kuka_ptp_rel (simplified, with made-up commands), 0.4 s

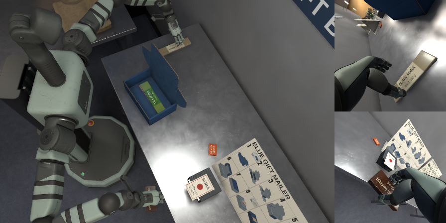R joints 116 93 74 123 65 9 -71, 417 -379 963, -1 -1 -100, 99 17 -2, 40, tips 13 12 105, 17 65 105, 4 64 106, -10 64 102. L joints 100 69 59 60 44 -43 -147, 501 495 881, 15 9 -99, -50 87 0, 70, tips 13 2 104, 18 -81 106, 3 -81 106, -10 -81 102. Torso joints 735. Base. Camera 443 -471 2097, 2 39 -92, 100 3 4

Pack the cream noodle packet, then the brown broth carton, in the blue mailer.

R: PTP_REL {A1 0.05, A2 0.17, A3 0.05, A4 0.12, A5 0.06, A6 -0.02, A7 -0.03}
R: GRIP(24.7)
L: PTP_REL {A1 -10.81, A2 -3.16, A3 0.93, A4 -4.59, A5 -11.28, A6 -1.73, A7 3.66}
L: GRIP(70.1)
